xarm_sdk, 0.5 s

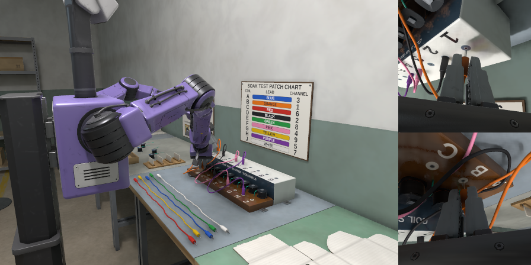R 542 184 65, 32 49 -81, -84 55 0, 10. L 656 259 124, 35 -46 -81, 80 60 0, 10. Base. Camera -32 -890 462, 45 87 -20, 89 -46 -1
right.set_servo_cartesian([541.9, 183.8, 64.7, 179.9, 35.6, -123.2])
right.set_gripper_position(91)
left.set_servo_cartesian([655.6, 259.4, 123.5, 180.0, 35.7, 127.1])
left.set_gripper_position(92)
base.move(0.0, 0.0, 0.0)

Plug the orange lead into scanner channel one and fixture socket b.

right.set_servo_cartesian([541.6, 183.9, 36.9, 179.8, 35.6, -123.2])
right.set_gripper_position(0)
left.set_servo_cartesian([655.8, 258.7, 95.3, 179.9, 35.7, 127.1])
left.set_gripper_position(2)
